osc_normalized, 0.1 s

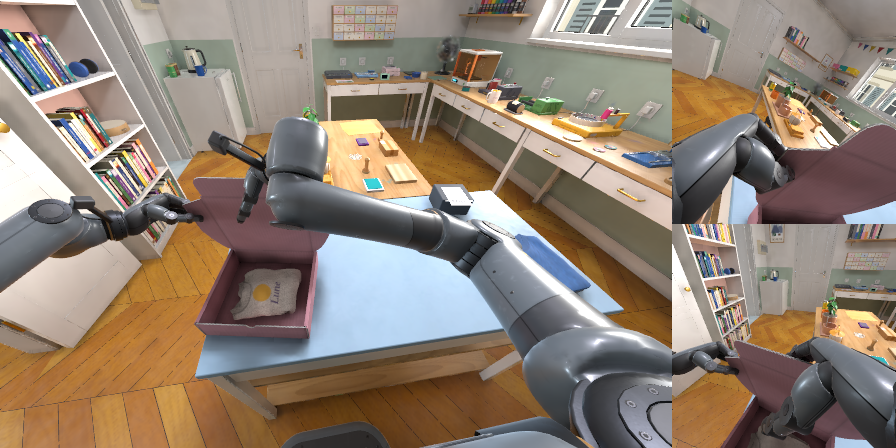R 523 113 300, 4 57 -82, 100 -5 1, 73, tips 17 2 124, 28 91 125, 6 92 124, -17 91 121. L 599 261 220, 2 -91 -41, -100 -2 0, 0, tips 16 -36 124, 24 -50 124, 6 -53 125, -13 -56 122. Base. Head -9 43. Camera 132 -12 579, 72 -11 -68, -15 -99 0

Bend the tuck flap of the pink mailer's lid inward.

[0.017, 0.007, 0.020, 0.000, 0.000, 0.000, -0.42, 0.000, 0.013, 0.000, 0.000, 0.006, 0.000, 0.000, 0.000, 0.000, 0.000, 0.000, 0.000, 0.000, 0.000, 0.000, 0.000, 0.000, 0.000, 1.00, 0.000, 0.000, 0.000, 0.000, 0.000, 0.000, 0.000, 0.000, 0.000, 0.000, 0.000, 0.000, 0.000, 0.000, 0.000, 0.000, 0.000]
